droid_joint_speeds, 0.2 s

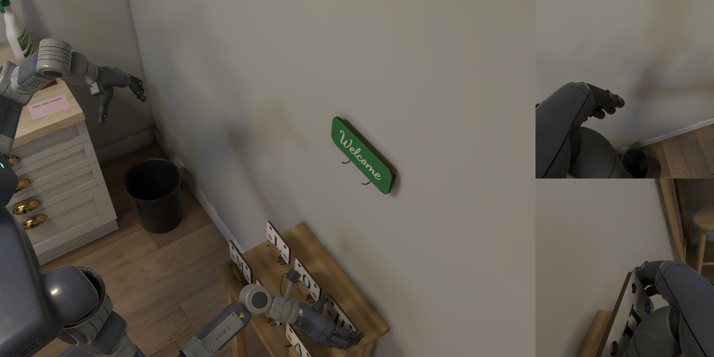R joints 65 30 -62 86 -27 -60 131, 577 -496 85, 83 -16 -53, -19 -98 0, 96, tips 15 -12 122, 21 111 120, 4 109 123, -13 109 121, -28 105 102. L joints 38 105 -43 98 78 -115 54, 454 158 425, 0 0 -100, -100 0 0, 96, tips 15 12 123, 21 -106 124, 4 -106 125, -13 -107 122, -28 -104 102. Torso joints 518. Base. Camera -23 -852 1428, 44 46 -77, 72 -70 0

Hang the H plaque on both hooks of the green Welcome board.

[-0.03, -0.04, 0.01, -0.08, -0.19, 0.15, 0.21, 0.04, 0.000, 0.000, 0.000, 0.000, 0.000, 0.000, 0.000, 0.000, 0.000, 0.000, 0.000, 0.000, 0.000, 0.000, 0.000, 0.00, 0.00, 0.00, 0.00, 0.00, 0.00, 0.00, 0.00, 0.000, 0.000, 0.000, 0.000, 0.000, 0.000, 0.000, 0.000, 0.000, 0.000, 0.000, 0.000, 0.000, 0.000, 0.000, 0.000, 0.000, 0.000, 0.00]
